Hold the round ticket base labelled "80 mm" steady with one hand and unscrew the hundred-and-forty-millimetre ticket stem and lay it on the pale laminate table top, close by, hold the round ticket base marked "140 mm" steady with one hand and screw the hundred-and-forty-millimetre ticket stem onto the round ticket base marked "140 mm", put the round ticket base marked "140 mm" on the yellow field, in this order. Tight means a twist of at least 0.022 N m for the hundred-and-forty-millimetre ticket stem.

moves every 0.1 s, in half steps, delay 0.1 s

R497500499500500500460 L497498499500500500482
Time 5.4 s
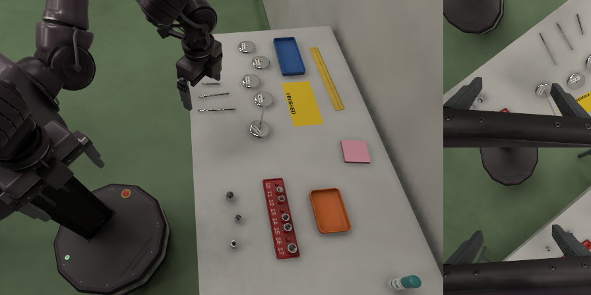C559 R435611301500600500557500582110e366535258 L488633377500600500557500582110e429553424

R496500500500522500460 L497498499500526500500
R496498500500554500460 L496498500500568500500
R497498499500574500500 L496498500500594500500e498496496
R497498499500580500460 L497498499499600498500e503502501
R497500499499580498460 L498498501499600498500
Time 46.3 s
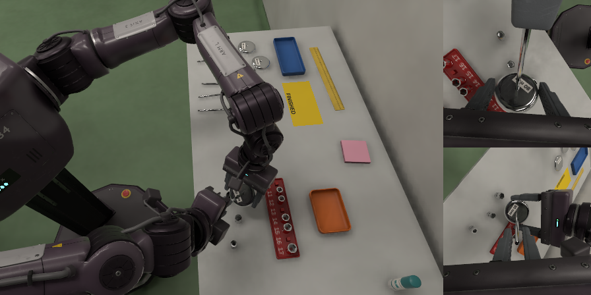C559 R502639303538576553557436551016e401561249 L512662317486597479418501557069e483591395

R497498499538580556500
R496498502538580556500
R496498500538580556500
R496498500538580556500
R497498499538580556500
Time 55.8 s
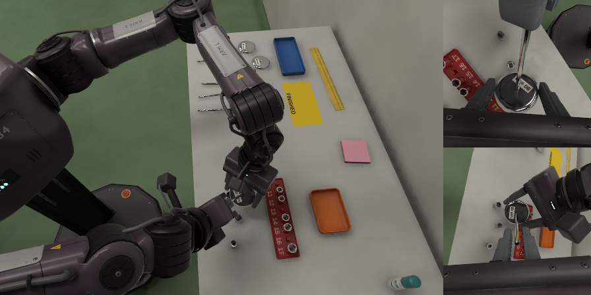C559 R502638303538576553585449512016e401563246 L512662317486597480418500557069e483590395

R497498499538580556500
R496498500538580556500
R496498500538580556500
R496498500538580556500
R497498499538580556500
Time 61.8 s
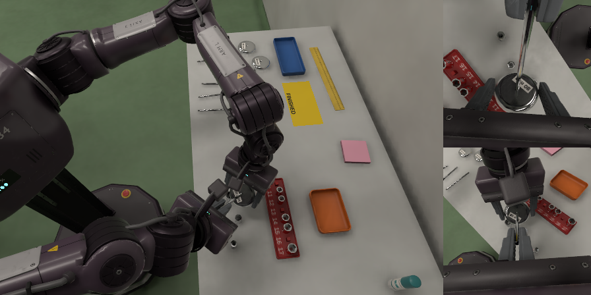C559 R502638303537576553587490452005e401563246 L512662317486597479418500558069e483590395

R495498498461420442500e502488521
R495498498461422442500e503498507
R497496497462422444500e505504502
R497496499461420442500
R497498499461420442500
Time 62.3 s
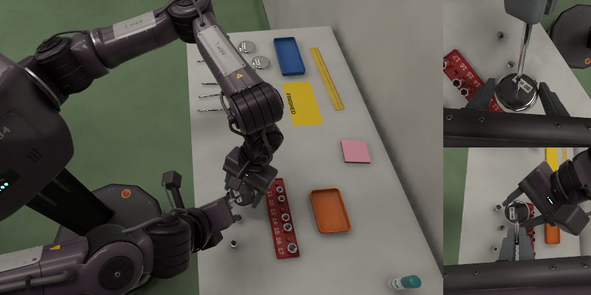C559 R502638303537576553573441534005e401560249 L512662317486597479418501558069e483590395

R497496499463426446500
R497496499477456466500
R497496499493486488500
hold
hold
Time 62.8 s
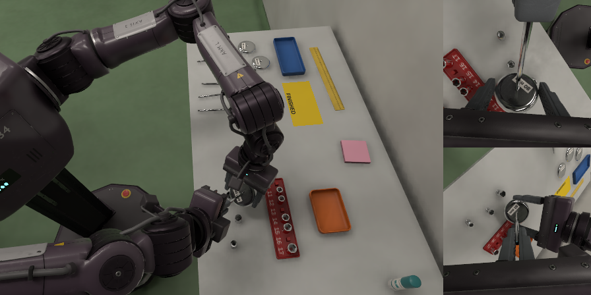C559 R502638303537577552530437571005e401558254 L512662317486597480418500557069e483590395

hold
R496496500502500499511
hold
hold
R496498500
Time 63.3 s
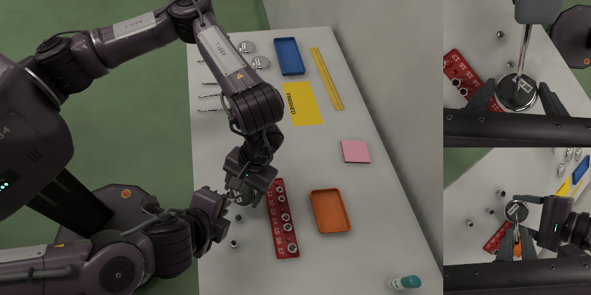C559 R502638303537576553530436571016e401558253 L512662317486597480418500557069e483590395

R496500500502506504500
R496500500516534524500
R496498500532566545500
R497500499537578554500
R497498499538580556500
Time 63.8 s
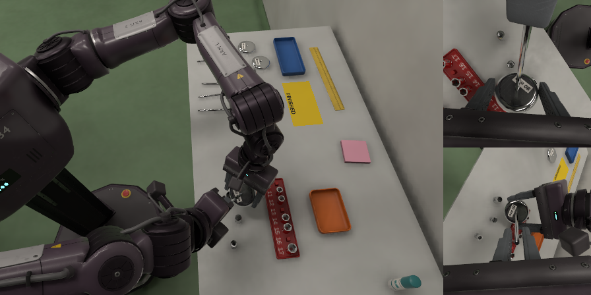C559 R502638303538576553571440537016e401561249 L512662317486597480418500557069e483590395

R497498499538580556500
R496498500538580556500
R496498500538580556500
R496498500538580556500
R497498499538580556500
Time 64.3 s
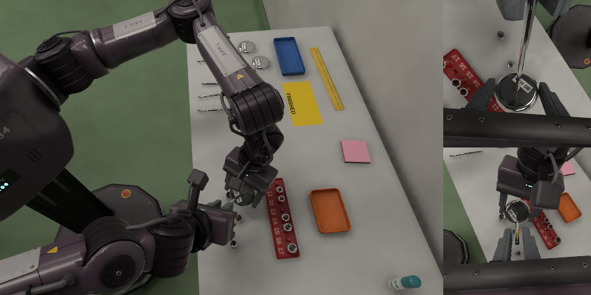C559 R502638303537577553588488455016e402568241 L512662317486597480418500557069e483590395

R497498499538580556500
R497498499538580556500
R496500502537580554500
R496498502537580554500
R496498500538580556500
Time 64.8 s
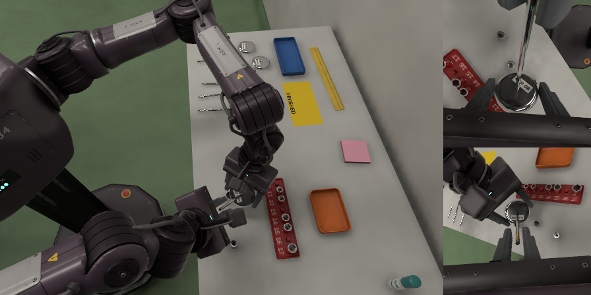C559 R502638303538576552523547415016e404578236 L512662317486597480418500557069e483590395

R497498499538580556500
R497498499538580556500
R496498502538580556500
R496500502538580556500
R496500502538580556500e513532505
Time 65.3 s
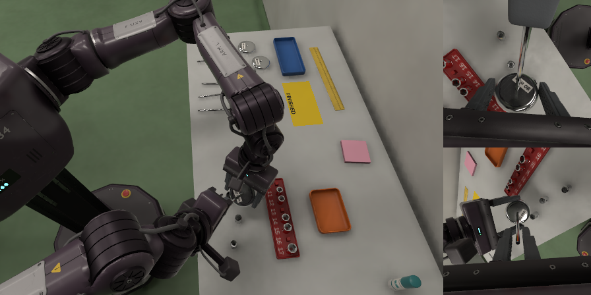C559 R502638303538576552436562454016e407588235 L512662317486597480418500557069e483590395

R496498500538580556500
R496498500538580556500
R496498500538580556500
R497498499538580556500
R497500499538580556500e511526511
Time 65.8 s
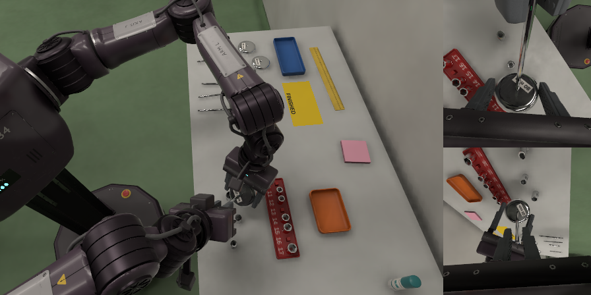C559 R502638303538576552409519537016e409597235 L512662317486597480418500557069e483590395

R496500502538578556500
R496498500540580555500
R496498500538580556500e507518506
R496498500538580556500e505506507
R496498502538580556500e503500503
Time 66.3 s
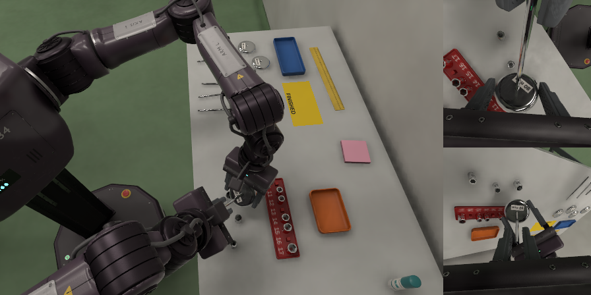C559 R502638303538576552466458585016e410603237 L512662317486597480418500557069e483590395

R496498502537574552500
R496498500522546532500e504502505
R496500500
hold
R496498500500500500500
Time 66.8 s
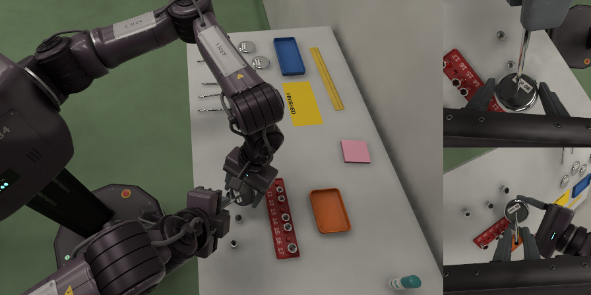C559 R502638303538576552509441580016e410603237 L512662317486597480418500557069e483590395

R496498500
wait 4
R496500500
hold
hold
hold
R496498500500500500484
hold
hold
hold
